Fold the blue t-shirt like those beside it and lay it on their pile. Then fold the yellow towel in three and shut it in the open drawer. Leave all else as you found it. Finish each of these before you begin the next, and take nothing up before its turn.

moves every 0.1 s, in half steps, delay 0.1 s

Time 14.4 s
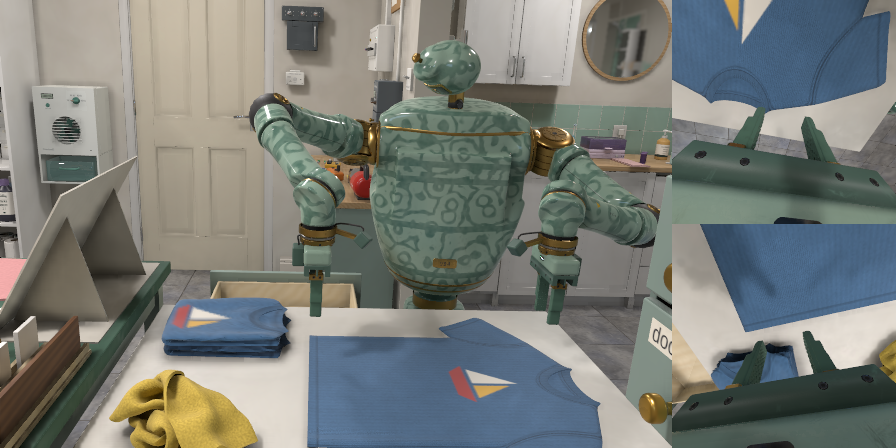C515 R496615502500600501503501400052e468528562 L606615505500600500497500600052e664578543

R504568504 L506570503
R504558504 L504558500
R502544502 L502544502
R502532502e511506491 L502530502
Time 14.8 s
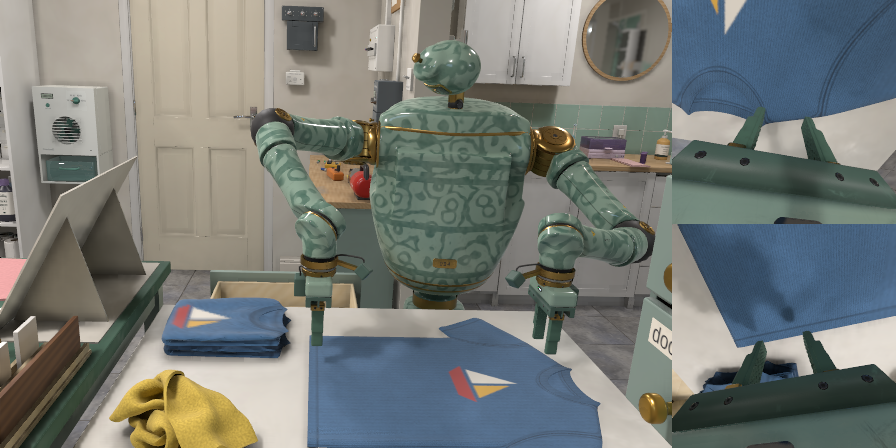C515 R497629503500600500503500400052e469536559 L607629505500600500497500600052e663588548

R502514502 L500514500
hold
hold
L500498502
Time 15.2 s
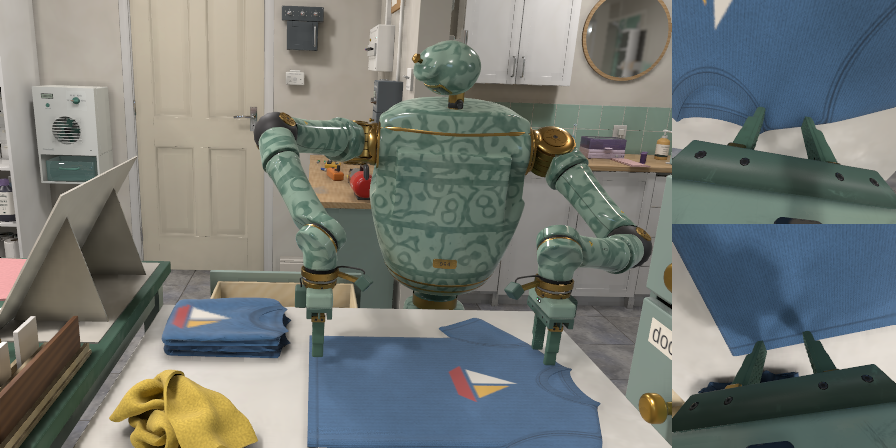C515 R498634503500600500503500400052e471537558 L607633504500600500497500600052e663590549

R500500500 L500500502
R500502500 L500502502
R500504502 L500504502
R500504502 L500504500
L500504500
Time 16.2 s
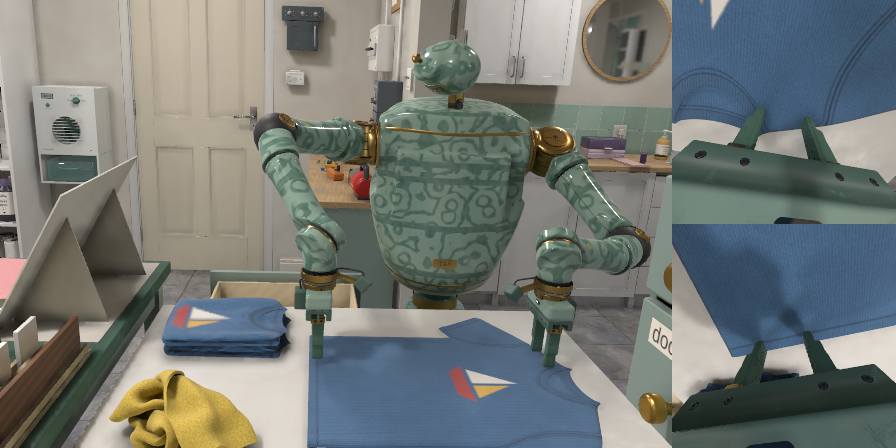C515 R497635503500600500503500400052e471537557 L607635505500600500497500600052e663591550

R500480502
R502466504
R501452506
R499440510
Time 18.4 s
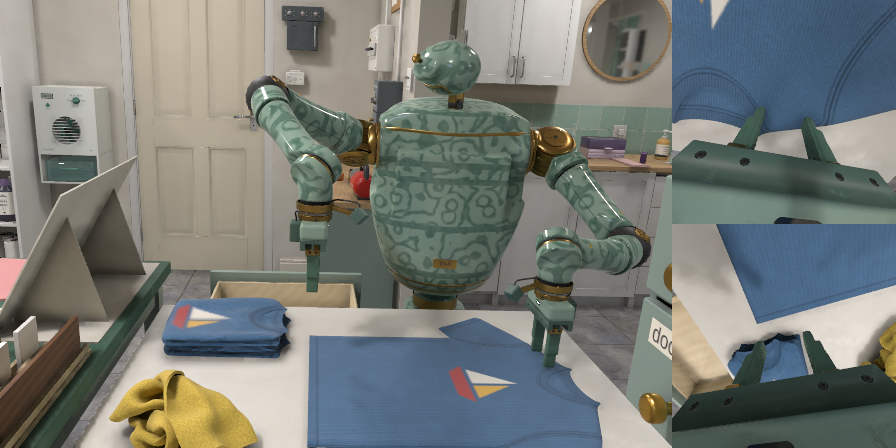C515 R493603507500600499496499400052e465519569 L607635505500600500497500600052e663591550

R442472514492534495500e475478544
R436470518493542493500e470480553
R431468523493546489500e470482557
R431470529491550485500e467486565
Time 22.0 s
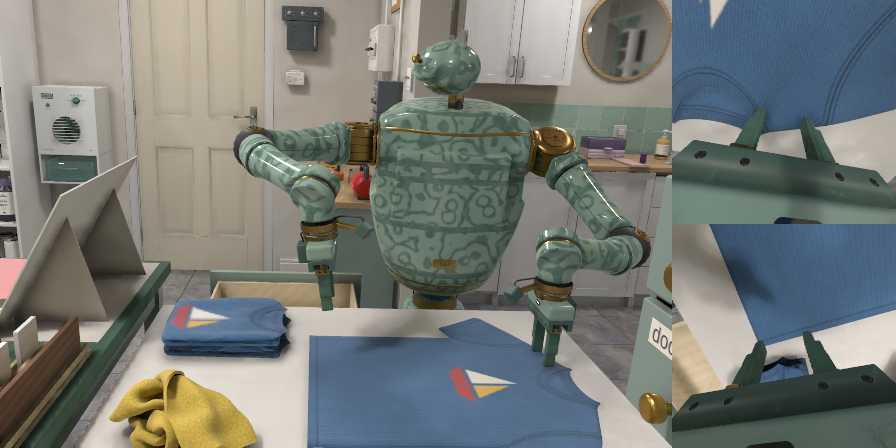C515 R500611505512599502495502400052e459545567 L607635505500600500497500600049e663591550

R489482491496490516500e511478491
R490488495497494510500e507486495
R496494498499496506500
hold
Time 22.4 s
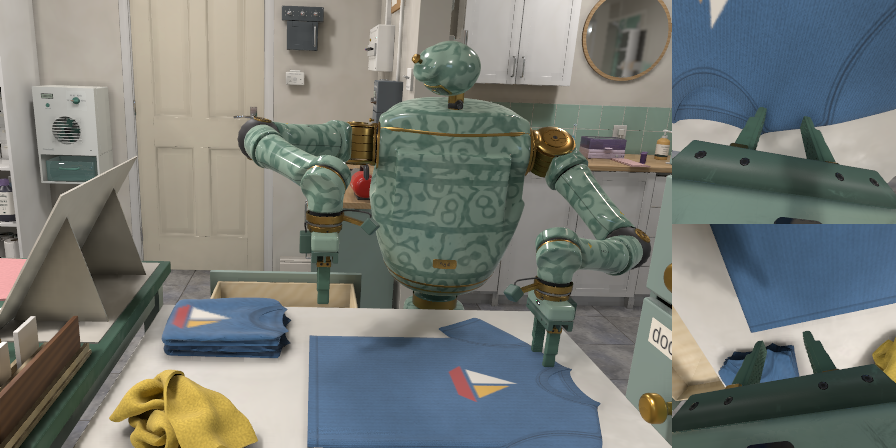C515 R497607503501600500503500400052e461540565 L607635505500600500497500600049e663591550

R500500500500500500500
hold
hold
R502504502
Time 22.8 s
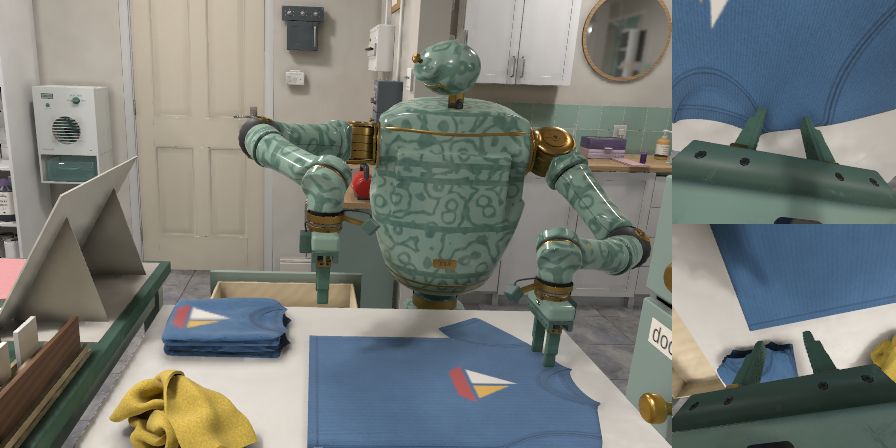C515 R497607503500600500503500400052e462540565 L607635505500600500497500600049e663591550

R502512502
R500524502
R498536500
R498548500
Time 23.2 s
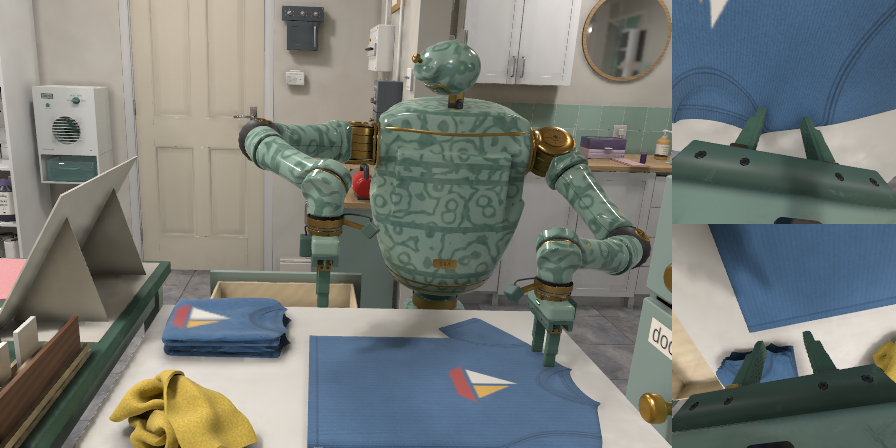C515 R497610503500600500503500400052e462542564 L607635505500600500497500600049e663591550

R498556500
R498560502
R498560502
R498556502
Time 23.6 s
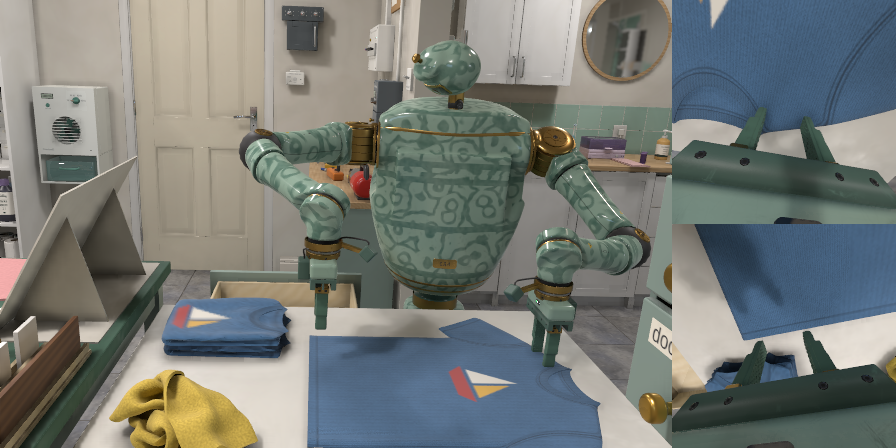C515 R497621503500600500503500400052e462548564 L607635505500600500497500600049e663591550

R498550502
R500538502498500498500
R500528500
R500516500
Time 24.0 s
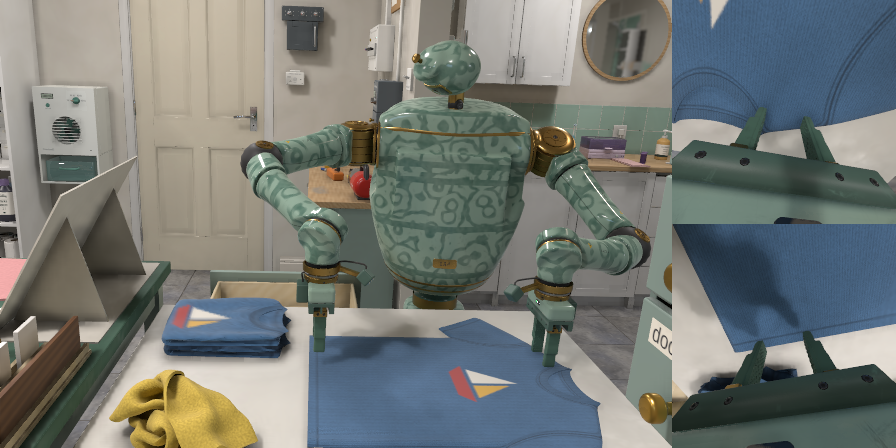C515 R496632503500600500503500400052e463554563 L607635505500600500497500600049e663591550

hold
R500500502
hold
hold
R500500500 L500500500
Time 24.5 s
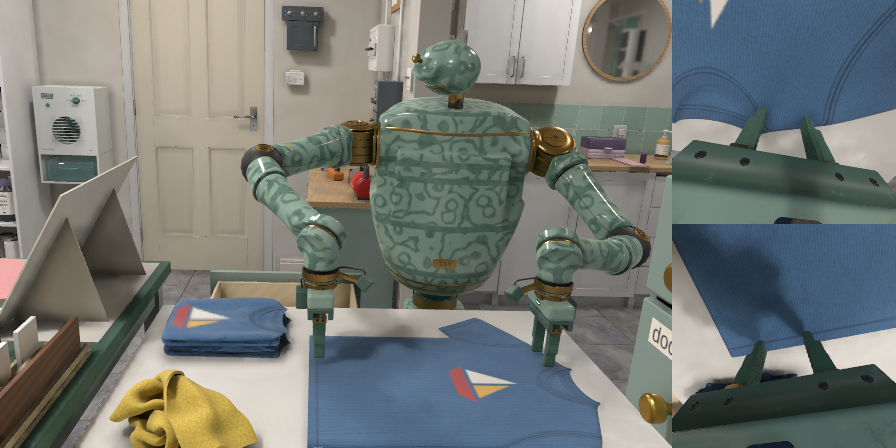C515 R496634503501600500503500400052e463555563 L607635505500600500497500600049e663591550

R500502500 L500504500
R502504500 L500506502
R502506502 L500506502500500500497
R500506502
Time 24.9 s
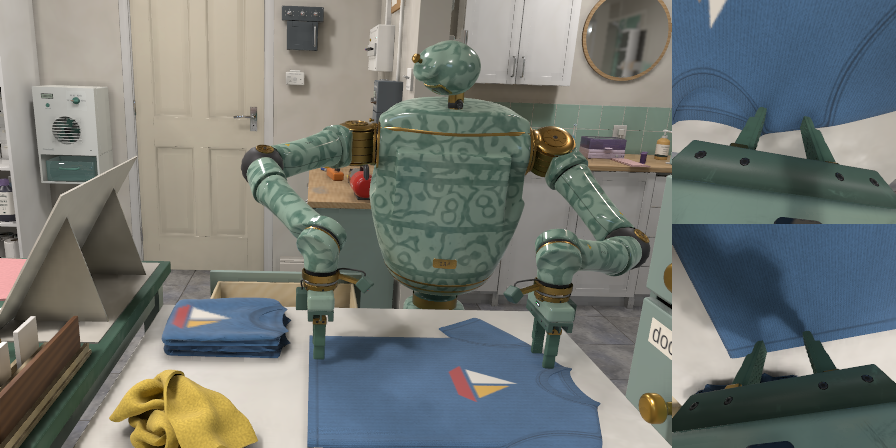C515 R496635503501600500503500400052e463555563 L607635505500600500497500600047e663591550

R498506500 L502506502
R500506500
R500504500
R500504500
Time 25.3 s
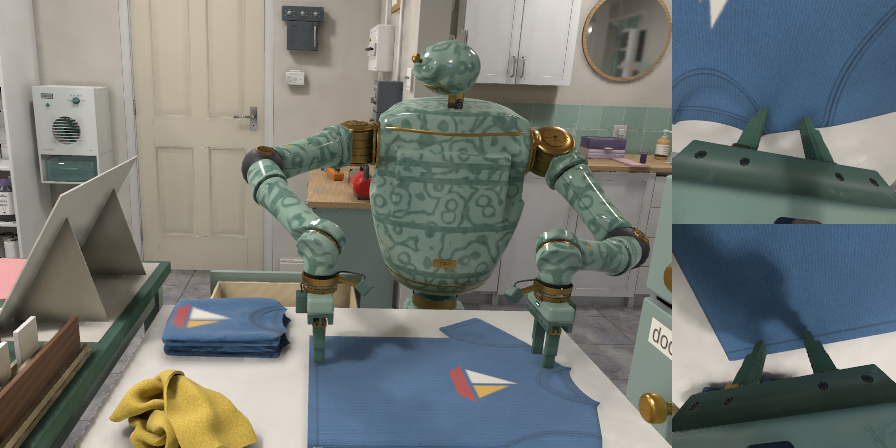C515 R496636503501600500503500400052e463556563 L607636505500600499497501600046e663592550

R500506500500502500494 L500504502502500498497
hold
L502506502
R500502500
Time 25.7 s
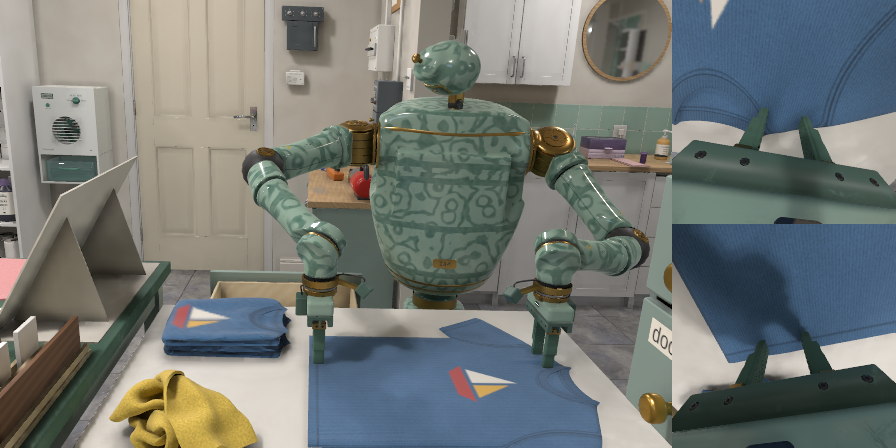C515 R496637503501600500502500400046e464557563 L607636504500600500497500600043e662591550

R500504500 L502504502
R502506500
R502506500500500500497 L502506502
R500506500500500500509
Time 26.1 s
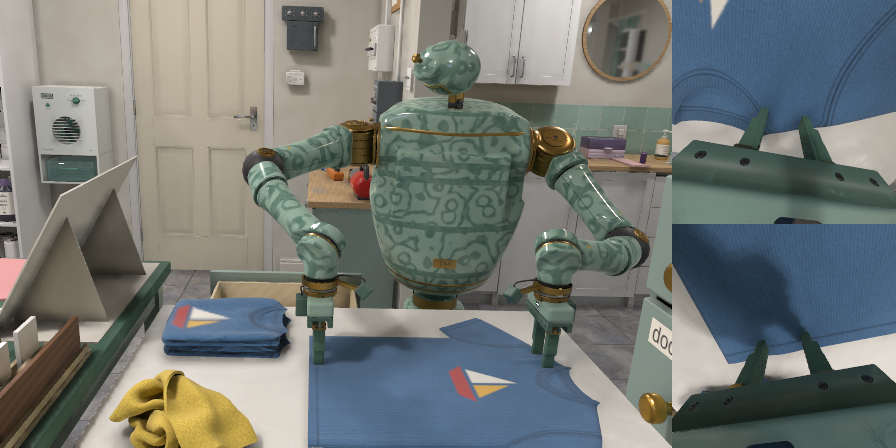C515 R496638503500600500502500400046e464557563 L607636505500600500497500600043e662591550

hold
hold
R500504502500500500495 L500506502500500500495
hold
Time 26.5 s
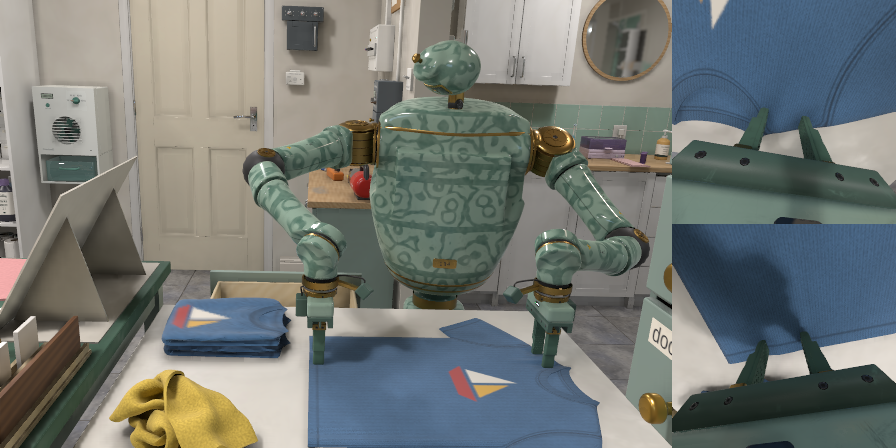C515 R496638503500600500502500400043e464557562 L607636505500600499497501600043e662591550

hold
R500506500
R500506500500500500495 L502504502502500500495
hold
R500506502500498500493 L502506500502500498493
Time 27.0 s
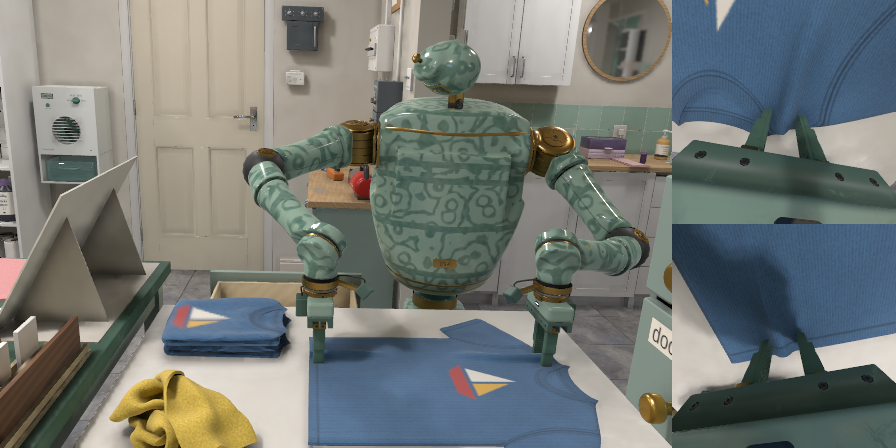C515 R496638503500600500502500400036e464557562 L607636505500600499497501600034e663592550

hold
R500504502500500500496 L502506502502500500497
hold
R500506500 L500506502500500500497
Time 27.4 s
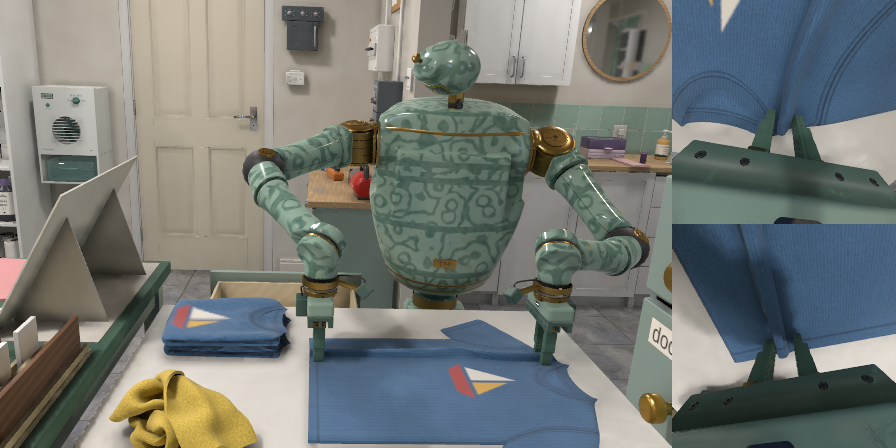C515 R496638503500600500503500400025e464557563 L607636505500600500497500600025e662592550

hold
R500506500500500500495 L500506502502500498497
hold
R500506500500500500497 L502506500502500500497
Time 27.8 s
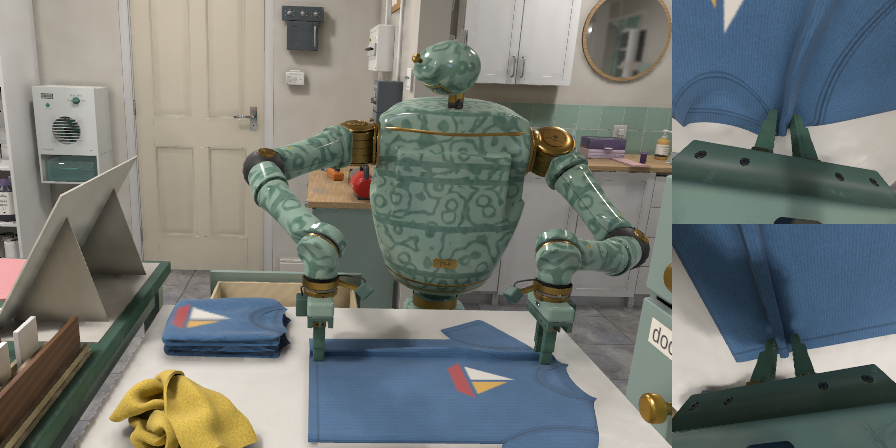C515 R496638503500600500503500400021e464557562 L607636505500600499497501600020e662592550

hold
R500504502500500500497 L502506502500500500497
hold
R500506502500500500497
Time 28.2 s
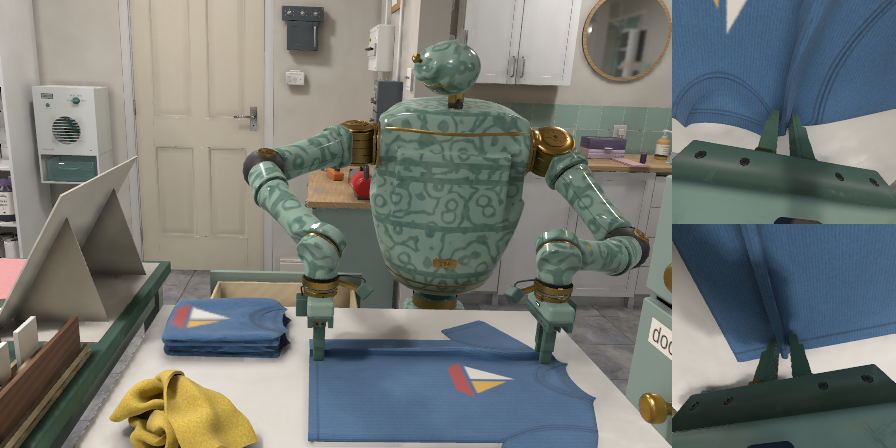C515 R496638503500600500503500400016e464557563 L607636505500600499497501600015e663592550

hold
R500506500500500500496 L500506502502500498494
hold
R500506502500500500497
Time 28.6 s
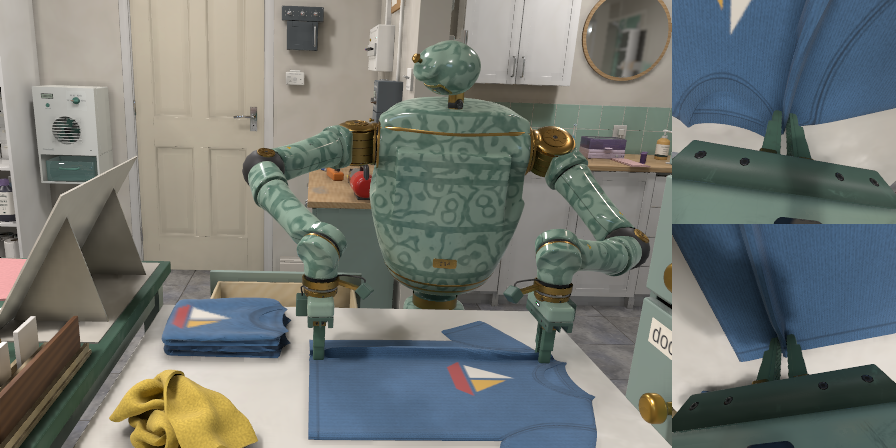C515 R496638503500600500503500400010e464557563 L607636505500600499497501600009e662592550

L502506502500500500497
hold
L502506500502500500503
L500506500502500500495
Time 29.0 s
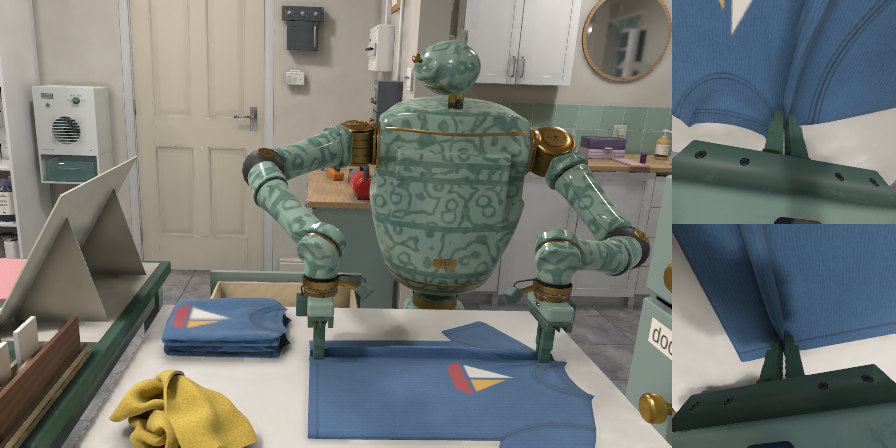C515 R496638503500600499503499400005e464557563 L607636505500600499497501600005e663592550

hold
hold
hold
L502504502
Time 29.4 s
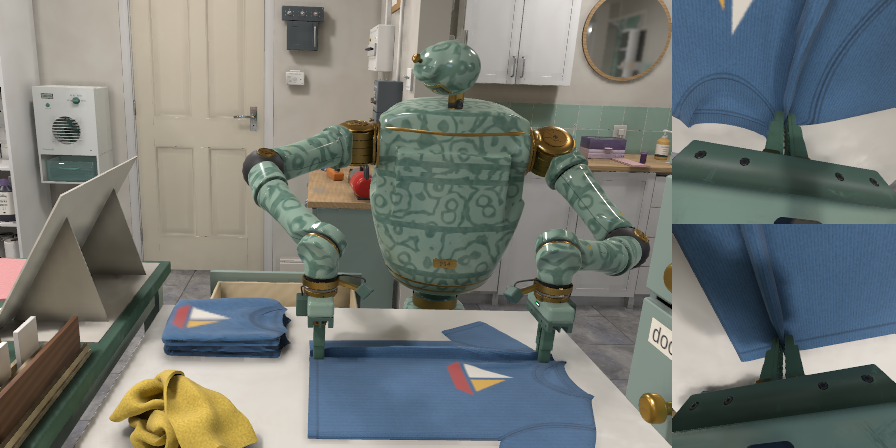C515 R496638503500600499503499400005e464557563 L607636505500600500497500600004e662591550

hold
L500506500
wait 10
L502504502
hold
L500506500
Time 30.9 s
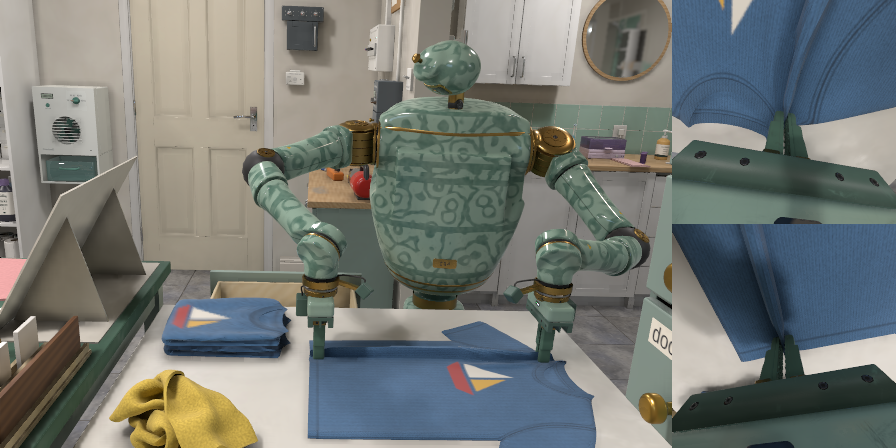C515 R496638503500600499503499400005e464557563 L607636505500600500497500600004e663591550

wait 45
R500500500
hold
R500502500500500500495
L502504502
R500500500
hold
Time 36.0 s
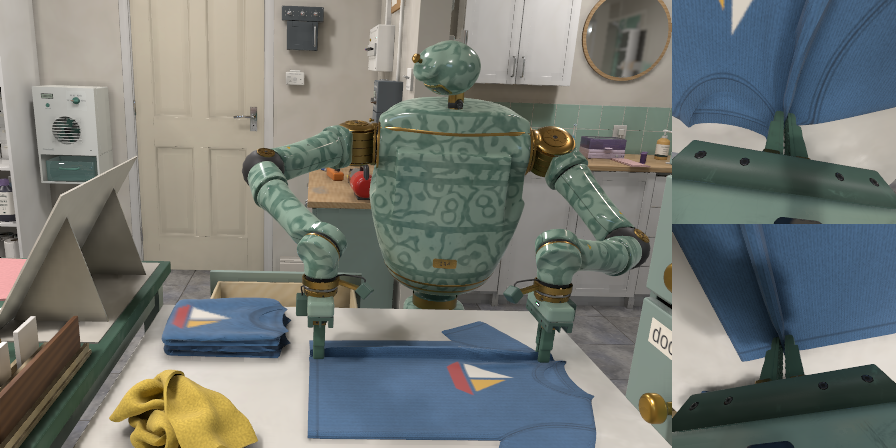C515 R496638503500600499503499400005e464557563 L607636505500600500497500600004e663591550

hold
hold
R500500500500500500506
hold
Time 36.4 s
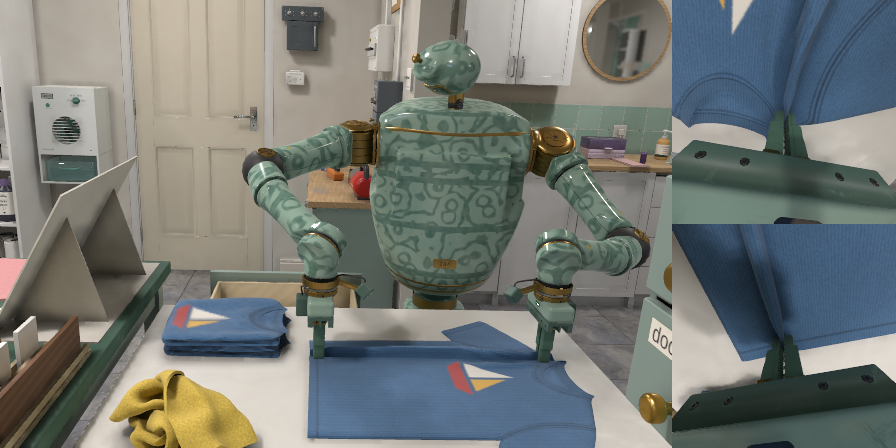C515 R496638503500600499503499400005e464557563 L607636505500600500497500600004e663591550

hold
hold
R500500500500500500495
R500500500500500500495
hold
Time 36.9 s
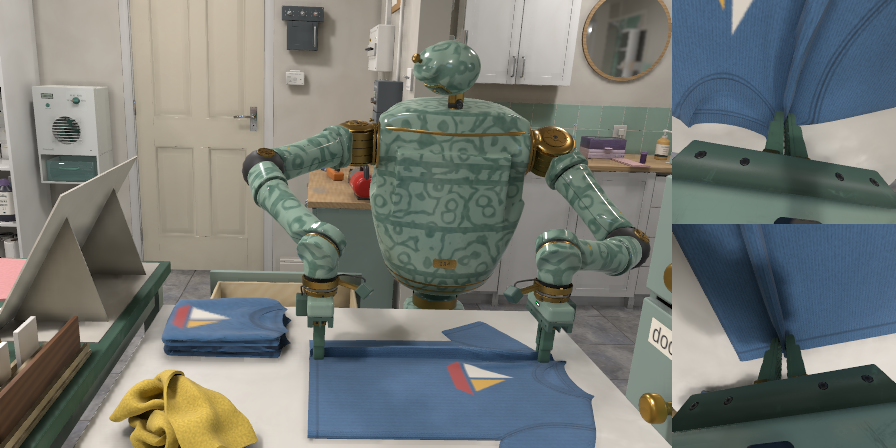C515 R496638503501600499503499400004e464557563 L607636505500600500497500600004e663591550

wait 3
R500500502500500500490
hold
hold
R500500500
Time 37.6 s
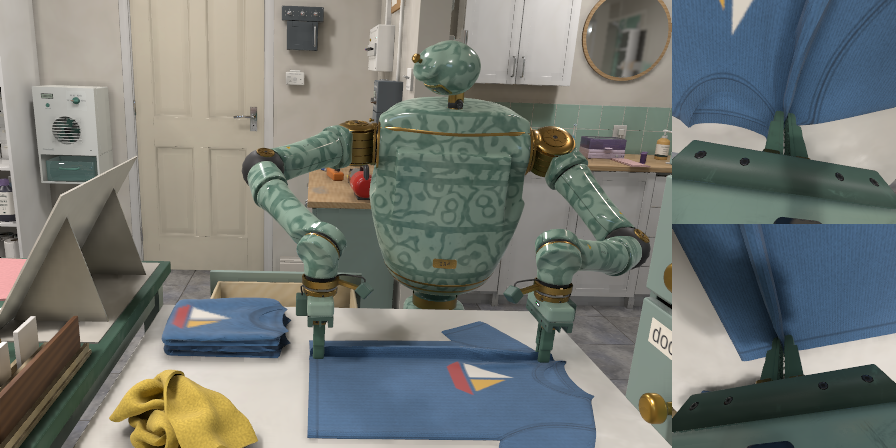C515 R496638503501600499503499400004e464557563 L607636505500600500497500600004e663591550

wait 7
R500502500
hold
hold
R500498500 L500498500
R500494502 L500488500
R500480502 L502476500
R500466502 L502464502
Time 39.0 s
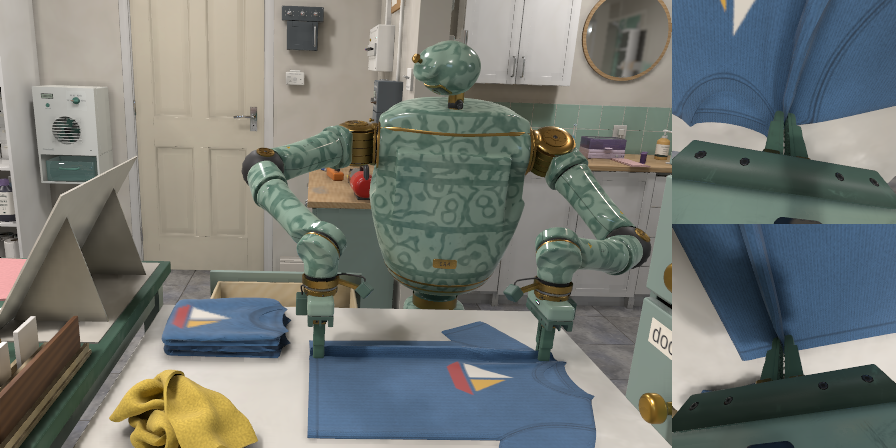C515 R496637503501600499503499400004e464557563 L607634505500600500497500600004e663591549

R500456502502498502500 L500454502
R500452502 L500450502500502498500
R500450502 L500450502
R498448504 L500448502
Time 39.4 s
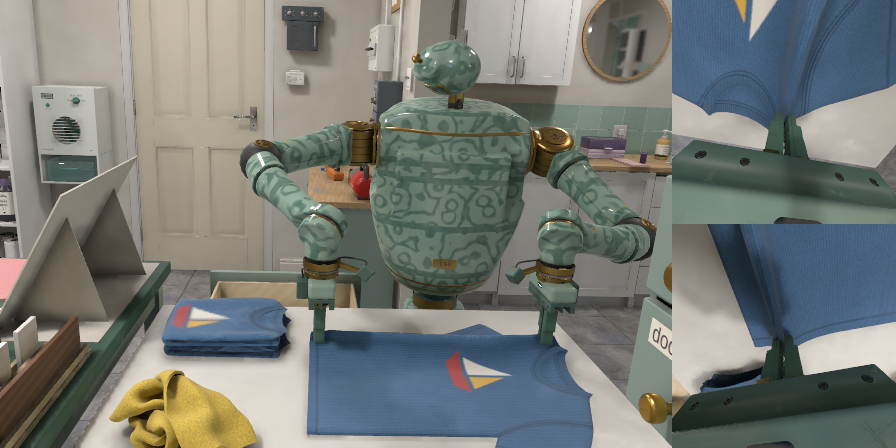C515 R496628503500600500503500400004e462553563 L607625505501600500497500600004e664585547

R499448506500500500500 L500448504
R499450508498500500500 L499448506498500500500
R499450508496500500500 L499450510e509470491
R499448510 L501448510496500500500e509470491
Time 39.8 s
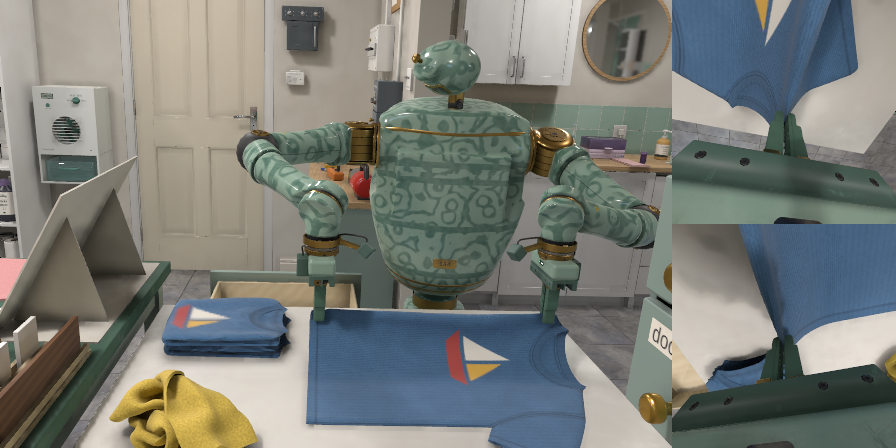C515 R496617504500600499504499400004e460548565 L607614506501600499497501600004e666577543

R499450512498500500500 L501448510496500500500
R501450512496500502500 L501450510496500500500
R499450510496500502500 L499450510
R499450510496500500500 L499450510496500500500
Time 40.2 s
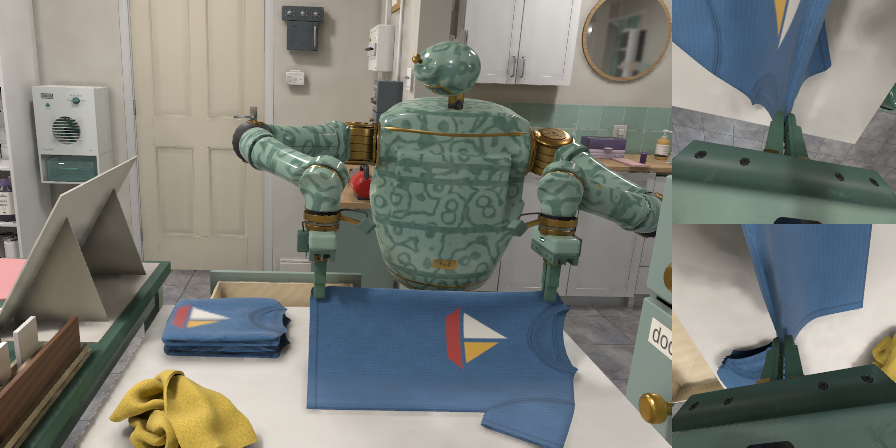C515 R496607506500600496503496400004e458543568 L607603508501600496497505600004e668570541

R499450510496500500500 L499448510
R499448512 L501450512496500500500
R501450514498500500500e495470514 L501450512
R501452514496500500500 L501450514496500500500
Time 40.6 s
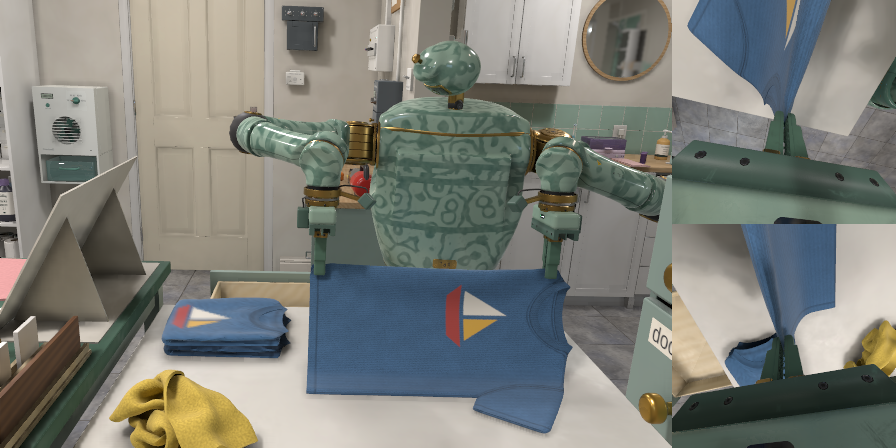C515 R496596508500600493503493400004e456538571 L606593510501600493497508600004e670561540

R500452518 L500450516496500500500e502464496
R498452520496500502500 L500450518496500500500
R500452520494500501500 L498452518494500499500
R500452522492500499500 L498452520492500501500
